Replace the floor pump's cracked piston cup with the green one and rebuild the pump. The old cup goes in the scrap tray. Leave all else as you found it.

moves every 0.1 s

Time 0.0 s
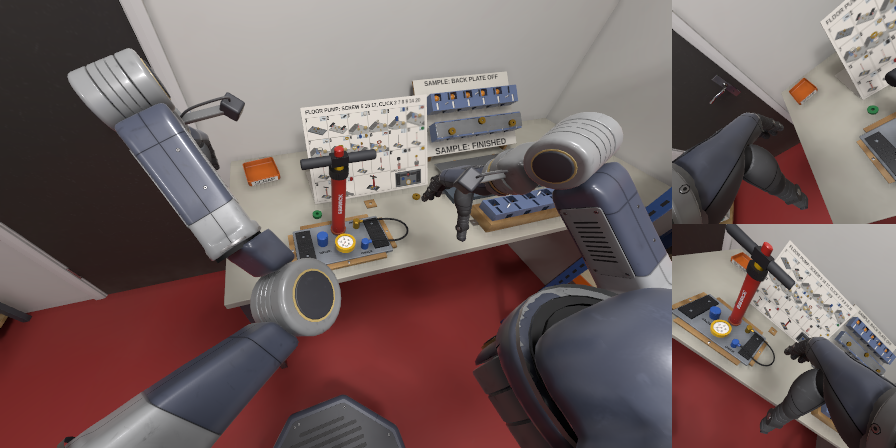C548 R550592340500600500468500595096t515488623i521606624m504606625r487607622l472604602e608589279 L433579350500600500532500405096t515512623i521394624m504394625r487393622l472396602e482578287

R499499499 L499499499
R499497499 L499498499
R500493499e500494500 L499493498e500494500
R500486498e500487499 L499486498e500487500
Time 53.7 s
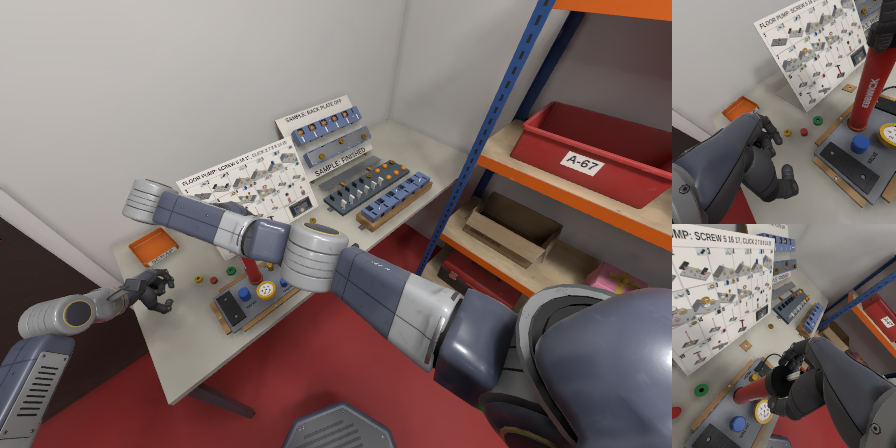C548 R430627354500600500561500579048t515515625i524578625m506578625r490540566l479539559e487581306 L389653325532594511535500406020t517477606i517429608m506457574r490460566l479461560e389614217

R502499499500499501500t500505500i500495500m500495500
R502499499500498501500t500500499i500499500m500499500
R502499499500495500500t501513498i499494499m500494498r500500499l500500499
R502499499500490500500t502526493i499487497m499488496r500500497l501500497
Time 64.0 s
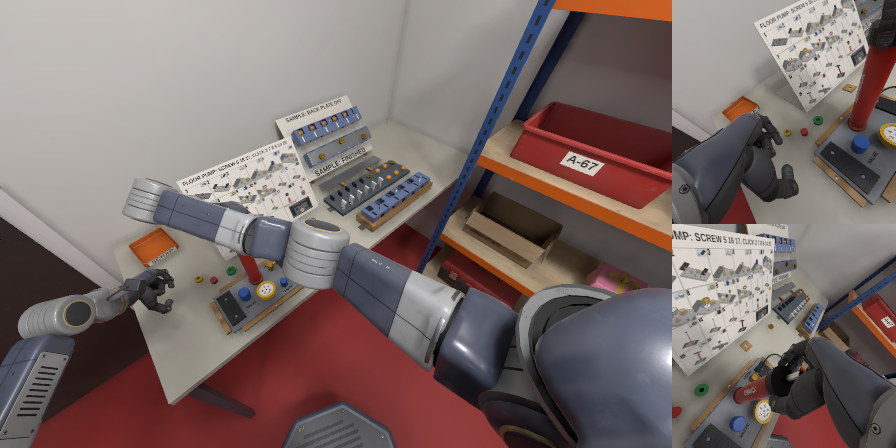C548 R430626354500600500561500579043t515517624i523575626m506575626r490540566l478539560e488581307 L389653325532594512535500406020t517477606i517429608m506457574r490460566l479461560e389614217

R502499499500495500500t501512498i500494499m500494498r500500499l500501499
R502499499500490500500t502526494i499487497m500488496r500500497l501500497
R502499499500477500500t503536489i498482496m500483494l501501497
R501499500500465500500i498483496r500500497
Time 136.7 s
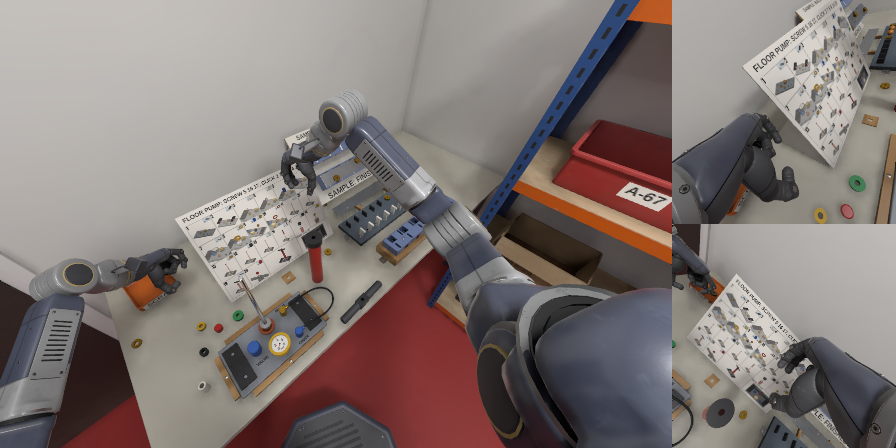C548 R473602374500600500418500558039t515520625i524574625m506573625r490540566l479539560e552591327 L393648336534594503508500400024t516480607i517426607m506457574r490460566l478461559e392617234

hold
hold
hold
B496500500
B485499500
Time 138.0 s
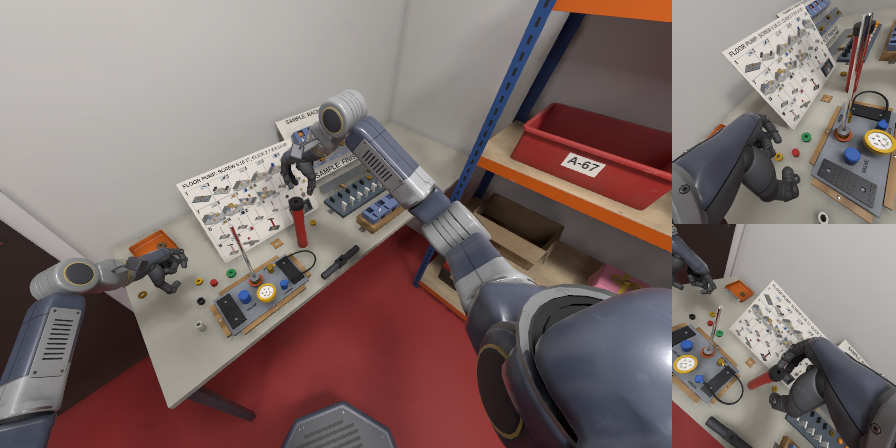C548 R473601375500600500418500557039t515520625i524574625m506573625r490540566l479539560e550591330 L393648337534594503509500400024t516480607i517426607m506457574r490460566l478461559e391617237

hold
hold
hold
hold
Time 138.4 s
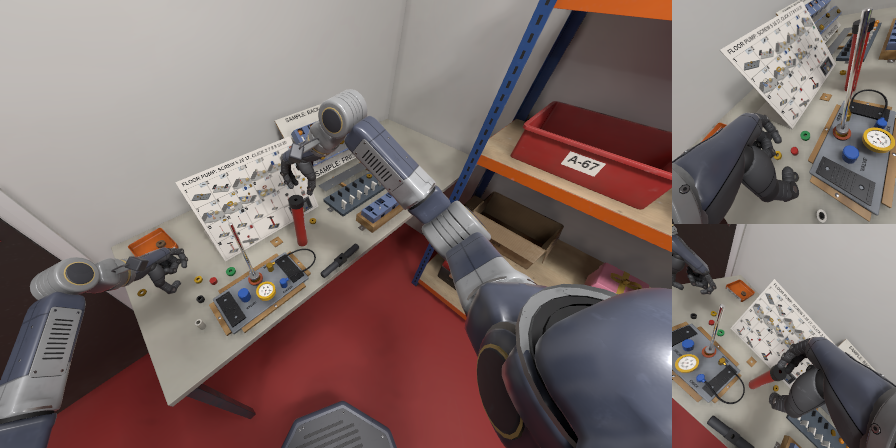C548 R473602374500600500418500558039t515520625i524574625m506573625r490540566l479539560e552591326 L393649336534594503508500400024t516480607i517426607m506457574r490460566l478461559e392617233

hold
hold
hold
hold
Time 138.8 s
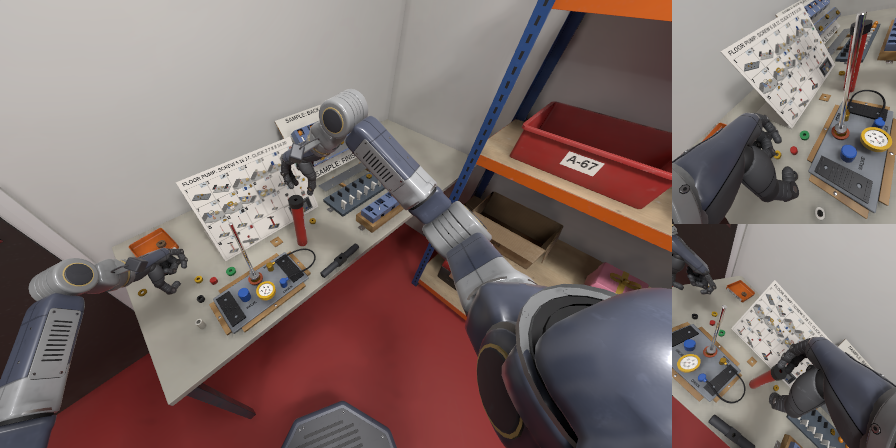C548 R473602374500600500418500558039t515520625i524574625m506573625r490540566l479539560e552591327 L393648336534594503509500400024t516480607i517426607m506457574r490460566l478461559e392617234

hold
hold
L504507508
L507516519
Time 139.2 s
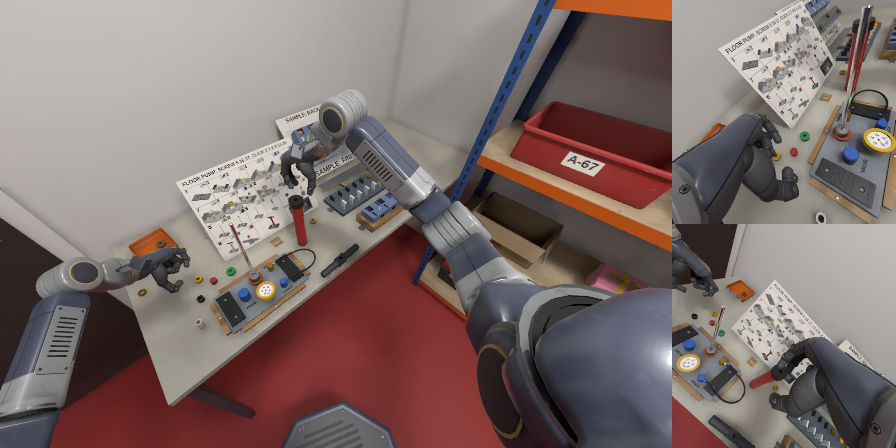C548 R473602374500600500418500557039t515520625i524574625m506573625r490540566l479539560e552591327 L394650338534594503509500400024t516480607i517426607m506457574r490460566l478461559e392617235

L510524530
L512530537
L514533539
L513534537
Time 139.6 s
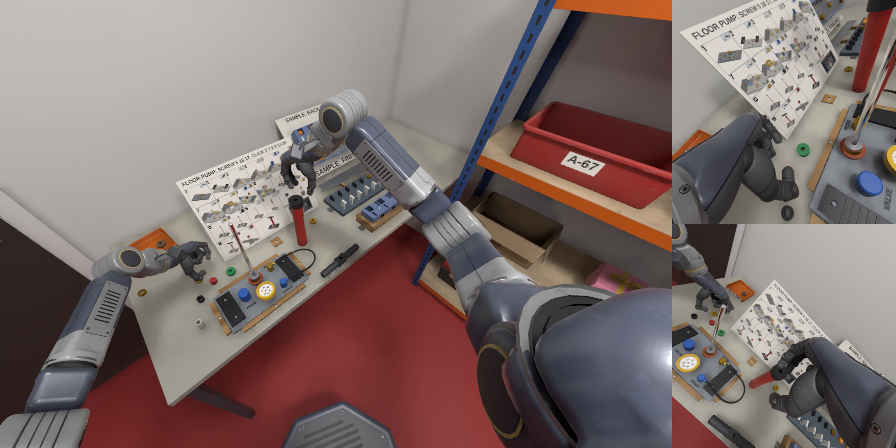C548 R473602374500600500418500558039t515520625i524574625m506573625r490540566l479539560e552591326 L399664355534594502508499400024t516480607i517426607m506457574r490460566l478461559e394615249

L512535529501500500500
L511536519
L508530510
L506521503
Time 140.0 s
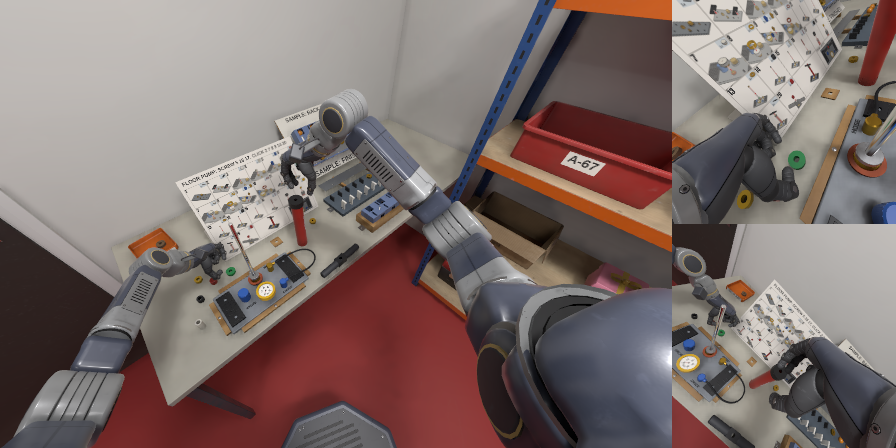C548 R473602373500600500418500558039t515520625i524574625m506573625r490540566l479539560e552591326 L403678363534594502508500400024t516480607i517426607m506457574r490460566l478461559e401613261

L503511499
hold
hold
hold
L506505499
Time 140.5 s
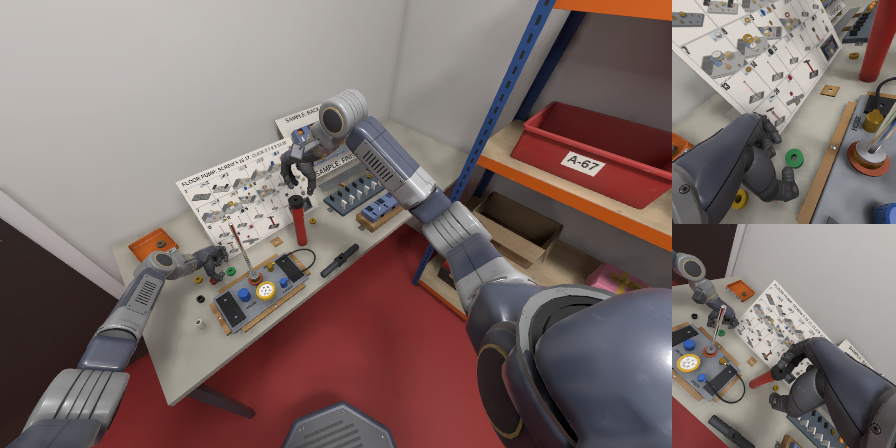C548 R473602373500600500418500558039t515520625i524574625m506573625r490540566l479539560e552591326 L403680363534594503508500400024t516480607i517426607m506457574r490460566l478461559e402614261

L510511499
L509513499
L504511499
L502507498
